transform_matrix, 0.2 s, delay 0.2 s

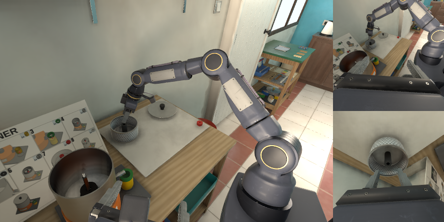R 663 -374 123, 35 13 -93, -35 94 0, 52. L 363 103 369, 12 -88 -47, -99 -6 -14, 110. Base. Camera 303 266 689, 19 -79 -59, -96 -27 5
right matrix: -0.866 -0.354 0.354 0.663 -0.327 0.935 0.134 -0.374 -0.379 0.001 -0.926 0.123; gripper: 0.052
left matrix: -0.094 -0.988 0.122 0.363 -0.477 -0.063 -0.876 0.103 0.874 -0.141 -0.466 0.369; gripper: 0.110
base: 0.000 0.000 0.000

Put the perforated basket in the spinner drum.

right matrix: -0.866 -0.354 0.354 0.669 -0.327 0.935 0.134 -0.372 -0.379 0.000 -0.925 0.074
left matrix: -0.095 -0.988 0.122 0.363 -0.477 -0.063 -0.877 0.103 0.874 -0.141 -0.465 0.368
